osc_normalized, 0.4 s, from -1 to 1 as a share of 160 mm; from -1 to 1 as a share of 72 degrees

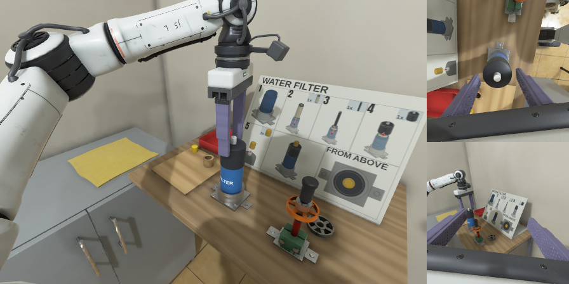R 317 -306 381, 66 74 -14, 71 -68 -20, 128. L 494 248 171, 1 -2 -100, -99 -17 -1, 76. Base. Head 35 30. Camera 144 52 395, 71 50 -49, 58 -82 0

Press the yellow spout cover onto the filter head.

[0.000, 0.000, 0.000, 0.000, 0.000, 0.000, -1.00, -0.041, 0.476, 0.122, -0.099, -0.041, 0.340, -0.18, 0.000, 0.000, 0.000, 0.000, 0.000]
